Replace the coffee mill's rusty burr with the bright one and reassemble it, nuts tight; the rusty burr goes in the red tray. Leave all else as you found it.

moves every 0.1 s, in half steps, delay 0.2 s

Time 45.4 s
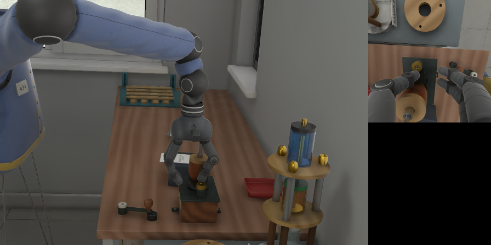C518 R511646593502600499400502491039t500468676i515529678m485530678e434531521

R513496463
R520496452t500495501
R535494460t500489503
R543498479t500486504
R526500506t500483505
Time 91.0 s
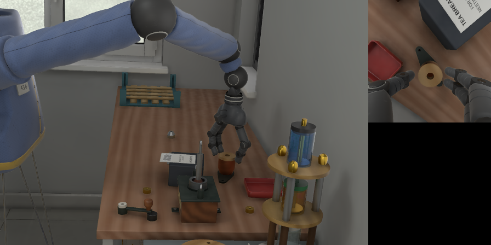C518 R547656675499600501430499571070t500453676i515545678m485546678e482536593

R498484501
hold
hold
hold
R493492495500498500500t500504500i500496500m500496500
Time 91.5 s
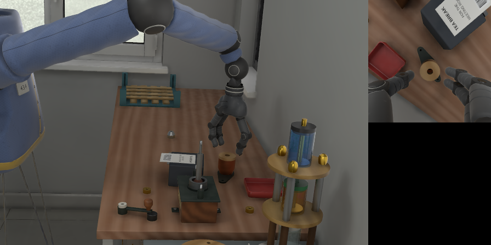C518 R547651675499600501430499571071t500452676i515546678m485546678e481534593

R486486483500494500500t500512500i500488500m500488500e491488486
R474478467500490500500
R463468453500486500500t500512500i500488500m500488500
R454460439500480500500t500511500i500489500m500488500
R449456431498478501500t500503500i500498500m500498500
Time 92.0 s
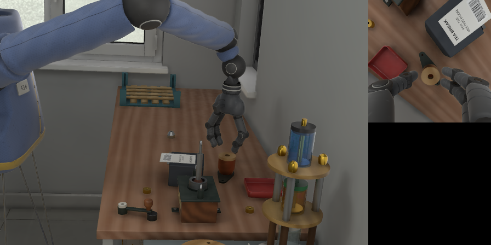C518 R542647668499600501425499566048t500464676i515535678m485535678e477529585

R451456426500478503500t500509498i500493499m500493499e454466434
R454454427500478503500t500502500i500498500m500497500
R459454424498478501500t500503500i500496500m500496500
R464454420498476501500t500501502i500497501m500497501
R471454417500476503500t500511497i500491498m500491498e448474442
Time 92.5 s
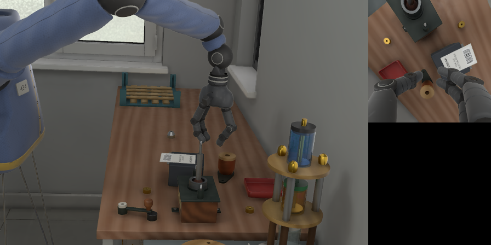C518 R530635647499600501412499548032t500472676i515527677m485526678e463519565

R476454416500478503500t500501500i500498500m500499500
R483454415498478501500
R489456415498478501500
R491464416498476501500t500498501e456484461
R491478421498474501500e460488465
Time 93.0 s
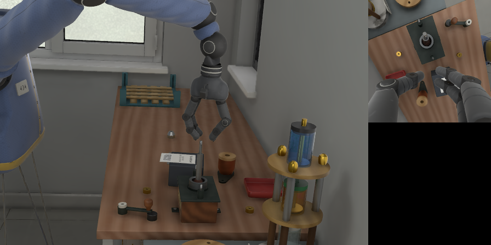C518 R524624622499600501404498528027t500475676i515524677m485524678e447513548

R493504436498474501500
R496532451498474501500
R497562471498474501500
R497580487497476500500
R496576495499480498500e522534492
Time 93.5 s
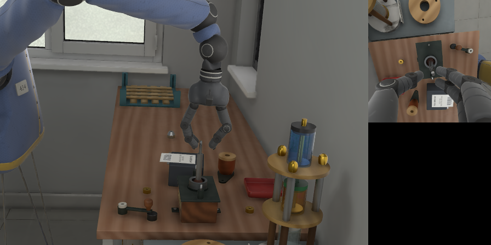C518 R523629606497600500400497502028t500474676i515524678m485524678e442515540

R497562500500486500500
R496542501500492500500
R497524503e512532487
R497508503
hold
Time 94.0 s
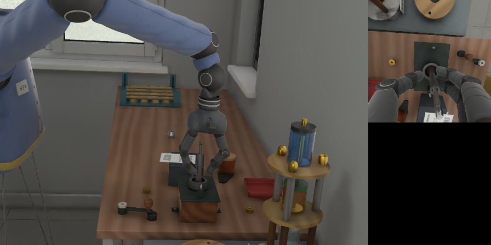C518 R523645605497600499400497491028t500474676i515524678m485524678e446523538

R500496503
hold
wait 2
Rt500505500i500496500m500496500
hold
Rm500495500
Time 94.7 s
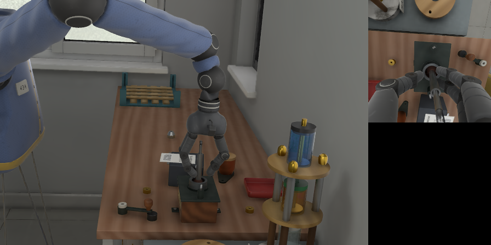C518 R523645605497600499400497491028t500474676i515524678m485524678e447523538

Rt500505500i500496500m500495500
Ri500496500m500496500
Rt500504500m500495500
Rt500505500i500496500m500495500
Ri500496500m500495500
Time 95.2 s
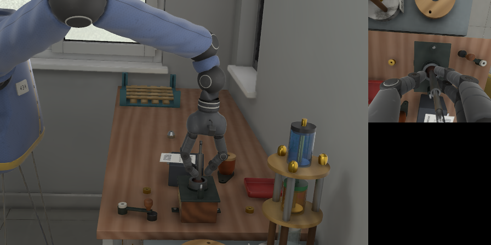C518 R523645605497600499400497491014t500482676i515518678m485518678e447523538

Rt500505500m500495500
Rt500505500i500496500m500495500
Ri500496500m500494500
Rt500499500i500496500m500494499
Rt500499500i500495500
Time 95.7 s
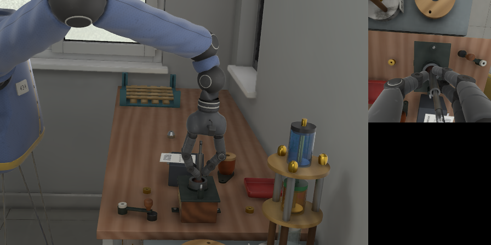C518 R523645605497600499400497491003t500488677i515514678m485513679e447523538

Ri500494500m500495499
Ri500494500
Rt500504498i500497498m500495498
Rt500508497i500495497m500493497
Rt500511496i500493496m500491496
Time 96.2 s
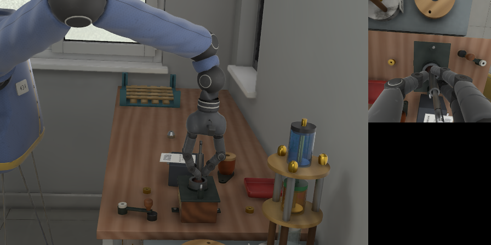C518 R523645605497600499400497491001t500486677i515511679m485510679e447523538

Rt500510496m500491496
Ri500492497m500491496
hold
Rt500506497i500494497m500493497
hold
R498492501
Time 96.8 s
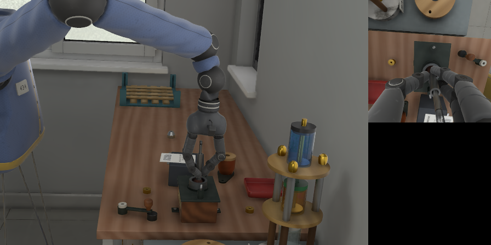C518 R523645605497600499400497491000t500489676i515511678m485509678e447523538

R498484501
R498466501t500508497i500493497m500492497
R498444501t500509496i500492497
R500424503499502498500m500491496
R500406503500504500500e478462511
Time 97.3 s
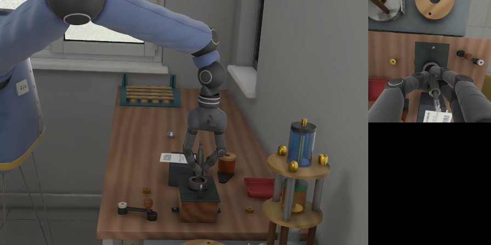C518 R523639605498600499400497491000t500489676i515511678m485509678e445521538

R498400501e475456516
R500402503500502500500e477458517
R495418504498504501500
R488444505498504501500
R474474506500506500500t500507497i500493497m500493497
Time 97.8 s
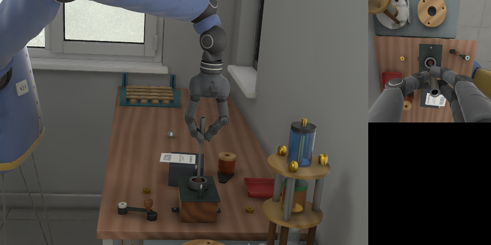C518 R522613605498600500400498494000t500489676i515511678m485509678e438509541

R455502506500512500500i500494498m500494498
R437524509500516500500i500493497m500493497
R421540515500518500500t500508497i500492497m500492497e479524460
R414546516498520501500t500509497e478524458
R411546515500522500500e481530459
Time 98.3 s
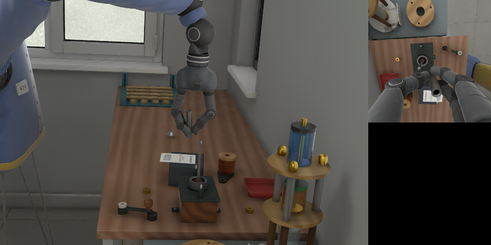C518 R509617607498600500400498506000t500489676i515511678m485509678e432512534

R416554516500524500500t500509496e486536459
R424564512501524502500e495542463
R440576509501524502500e504548468
R457586508501524502500e516550479
R471592506501522502500e524552485
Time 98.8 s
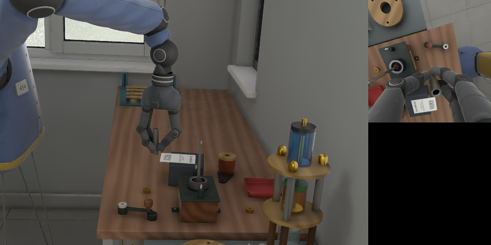C518 R488635610499600500404499528000t500489676i515511678m485509678e429521524

R484596503501522502500e531554490
R494594502500522500500
R497586500500518500500
R497570500500514500500
R498548501502510499500e517558486
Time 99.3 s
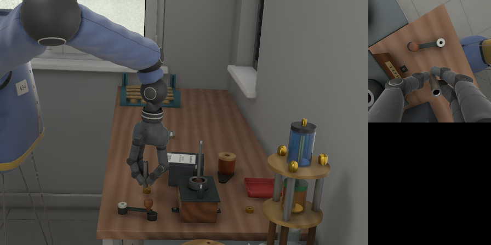C518 R484662611497600501412497547000t500489676i515511678m485509678e438534523

R498528504500506497500e510556481
R496518501
R498510501
R500502503
hold
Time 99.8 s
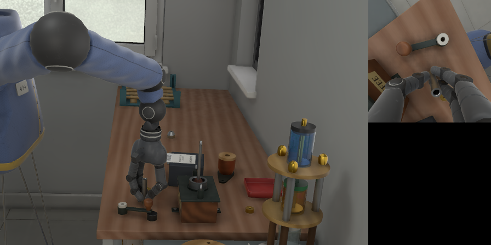C518 R484671611498600501415498552000t500489676i515511678m485509678e442544521

hold
hold
Rt500504498i500496498m500496498
R498496501t500501500i500499500m500499500
Rt500499500i500502500m500502500
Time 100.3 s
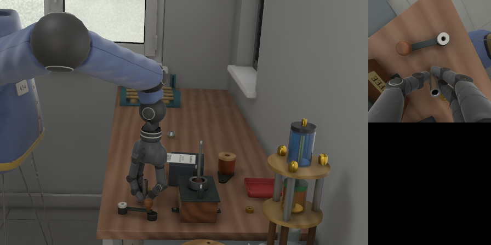C518 R484671611498600501415498552000t500489676i515511678m485509678e442544521

Rt500498500i500503500m500503500
Rt500496500i500504500m500504500
R497496503t500492500i500508500m500510500
R497486503t500484500i500517499m500520499
R498474501501498502500t500478500i500524499m500528499
